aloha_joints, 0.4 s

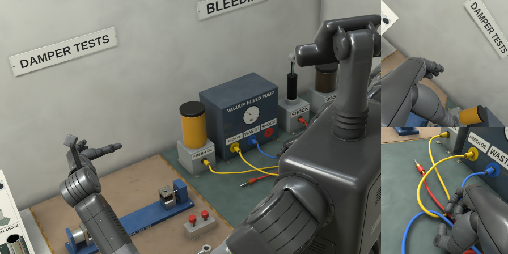R joints 45 77 -94 71 -12 36 105, 347 -465 14, -13 41 -90, 96 29 -1, 12, tips 18 28 107, 18 66 108, 6 43 74, -10 41 63, -22 39 57. L joints 39 25 -9 94 68 -61 66, 588 140 387, 14 -97 -17, -96 -18 21, 96, tips 15 12 123, 21 -106 124, 4 -106 125, -13 -107 122, -28 -104 102. Torso joints 395. Base. Camera -305 806 1124, 55 -63 -54, -79 -61 -8
[0.672, 0.435, -0.154, 1.647, 1.182, -1.066, 1.144, 1.00, 0.015, 0.012, 0.123, 0.021, -0.106, 0.124, 0.004, -0.106, 0.125, -0.013, -0.107, 0.122, -0.028, -0.104, 0.102, 0.789, 1.341, -1.635, 1.247, -0.208, 0.632, 1.841, 0.12, 0.018, 0.028, 0.107, 0.018, 0.066, 0.108, 0.006, 0.043, 0.074, -0.010, 0.041, 0.063, -0.022, 0.039, 0.057, 0.395, 0.000, 0.000, 0.000]

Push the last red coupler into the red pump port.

[0.672, 0.435, -0.153, 1.647, 1.182, -1.066, 1.144, 1.00, 0.015, 0.012, 0.123, 0.021, -0.106, 0.124, 0.004, -0.106, 0.125, -0.013, -0.107, 0.122, -0.028, -0.104, 0.102, 0.797, 1.350, -1.637, 1.258, -0.218, 0.630, 1.852, 0.12, 0.018, 0.028, 0.107, 0.018, 0.066, 0.108, 0.006, 0.043, 0.075, -0.010, 0.040, 0.065, -0.021, 0.039, 0.059, 0.395, 0.000, 0.000, 0.000]
